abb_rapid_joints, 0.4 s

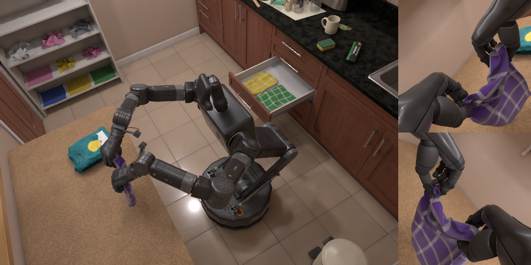R joints 113 20 -70 81 72 -77 34, 612 -6 1093, 16 8 -98, 87 45 18, 1, tips 17 42 122, 21 58 126, 5 57 125, -13 53 122, -27 54 110. L joints 131 37 -95 85 95 -62 26, 612 118 1103, 15 -8 -98, -88 44 -17, 0, tips 17 -44 122, 21 -59 126, 4 -55 124, -12 -51 122, -28 -53 109. Torso joints 179. Base. Camera 494 859 2229, -20 -57 -80, -88 46 -11
T_ROB_R: MoveAbsJ [113.1,20.3,-69.5,80.9,71.9,-77.3,34.2], vmax, fine, tool0;
T_ROB_R: g_MoveTo 0.9;
T_ROB_R: Set_thumb [17.2,41.9,122.0];
T_ROB_R: Set_index [21.2,58.2,125.5];
T_ROB_R: Set_middle [4.5,57.3,124.8];
T_ROB_R: Set_ring [-12.8,52.9,122.1];
T_ROB_R: Set_little [-27.1,54.4,109.5];
T_ROB_L: MoveAbsJ [130.5,36.7,-95.0,84.7,94.6,-62.2,25.6], vmax, fine, tool0;
T_ROB_L: g_MoveTo 0.0;
T_ROB_L: Set_thumb [16.8,-43.6,122.4];
T_ROB_L: Set_index [21.3,-58.6,125.6];
T_ROB_L: Set_middle [4.2,-54.7,124.3];
T_ROB_L: Set_ring [-12.5,-51.4,121.6];
T_ROB_L: Set_little [-27.7,-53.5,109.3];
Set_torso [179.3];
Set_base [0.0,0.0,0.0];

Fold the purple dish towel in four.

T_ROB_R: MoveAbsJ [112.5,18.7,-69.2,75.4,69.8,-73.5,31.0], vmax, fine, tool0;
T_ROB_R: g_MoveTo 0.0;
T_ROB_R: Set_thumb [17.0,55.7,116.1];
T_ROB_R: Set_index [20.2,47.2,121.1];
T_ROB_R: Set_middle [4.7,52.7,122.7];
T_ROB_R: Set_ring [-12.8,52.6,122.1];
T_ROB_R: Set_little [-27.2,54.8,109.5];
T_ROB_L: MoveAbsJ [129.2,34.6,-94.7,79.4,93.3,-58.6,23.1], vmax, fine, tool0;
T_ROB_L: Set_thumb [17.7,-58.0,116.2];
T_ROB_L: Set_index [20.4,-47.0,121.5];
T_ROB_L: Set_middle [4.4,-50.7,122.4];
T_ROB_L: Set_ring [-12.5,-51.3,121.6];
